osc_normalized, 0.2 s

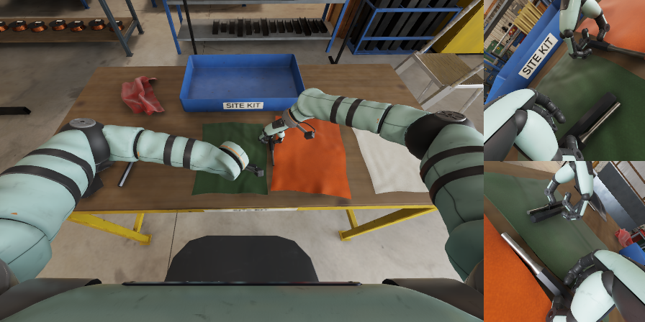R 512 -105 1, 0 0 -100, 0 100 0, 10, tips 14 24 90, 15 56 91, 6 36 63. L 416 22 15, 0 3 -100, -100 1 0, 11, tips 14 -22 91, 15 -57 91, 5 -36 62. Base. Head 0 55. Camera 99 0 558, 52 0 -86, 0 -100 0

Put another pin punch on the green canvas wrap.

[0.000, 0.000, 0.000, 0.000, 0.000, 0.000, 0.75, 0.000, 0.000, 0.000, 0.000, 0.000, 0.000, 0.000, 0.000, 0.000, 0.001, 0.026, 0.135, 0.000, 0.000, 0.000, 0.65, -0.002, 0.010, 0.002, 0.000, -0.006, 0.000, 0.000, 0.000, 0.000, 0.000, 0.000, 0.000, 0.000, 0.000]
